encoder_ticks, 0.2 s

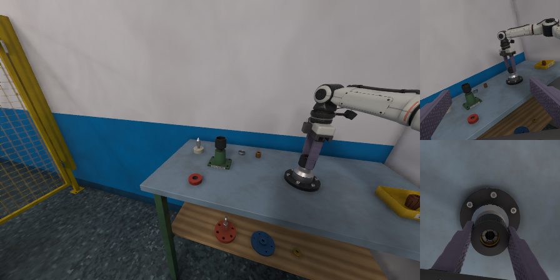R joints -48 121 45 60 111 -94 -60, 483 -551 94, 0 0 -100, -81 59 0, 53. L joints 30 43 31 136 -63 79 -10, 325 167 309, 37 -93 -7, -92 -36 -14, 128. Torso joints 214. Camera 158 -30 398, 87 -30 -40, -33 -95 0
1500,3428,2564,2725,3313,976,1362,53,2395,2532,2396,3593,1330,2950,1931,128,214

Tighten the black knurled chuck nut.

1513,3435,2536,2726,3329,985,1671,43,2395,2532,2396,3593,1330,2950,1931,128,214
